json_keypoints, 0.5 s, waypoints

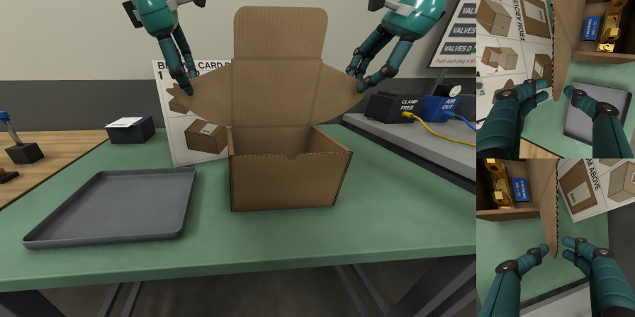R 621 -239 223, 31 27 -91, 94 3 33, 20, tips 0 -19 146, 12 18 147, -12 18 147. L 574 124 224, 37 -18 -91, -92 -21 -33, 23, tips 0 22 145, 12 -19 147, -12 -19 147. Base. Head 3 29. Camera 199 4 256, 88 4 -48, 5 -100 0
{"right": {"points": [583.5, -271.4, 332.4, 602.0, -239.5, 216.5, 639.4, -238.2, 229.7], "thumb": [0.0, -18.8, 145.7], "index": [11.5, 18.0, 146.9], "middle": [-11.5, 18.0, 146.9]}, "left": {"points": [529.8, 145.3, 333.0, 554.4, 119.3, 216.5, 594.2, 128.2, 230.9], "thumb": [0.0, 21.7, 145.2], "index": [11.5, -18.6, 146.6], "middle": [-11.5, -18.7, 146.8]}, "base": [0.0, 0.0, 0.000], "head": [0.049, 0.500]}

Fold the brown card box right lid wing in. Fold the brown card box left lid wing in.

{"right": {"points": [580.7, -266.3, 320.6, 607.3, -235.0, 207.4, 626.3, -234.9, 213.6], "thumb": [0.0, -7.2, 145.8], "index": [11.5, 6.8, 147.0], "middle": [-11.5, 6.8, 147.0]}, "left": {"points": [528.5, 140.1, 321.0, 559.1, 116.8, 206.5, 583.9, 123.2, 215.0], "thumb": [0.0, 14.0, 145.2], "index": [11.5, -9.3, 146.7], "middle": [-11.5, -8.7, 146.8]}, "base": [0.0, 0.2, 0.000]}
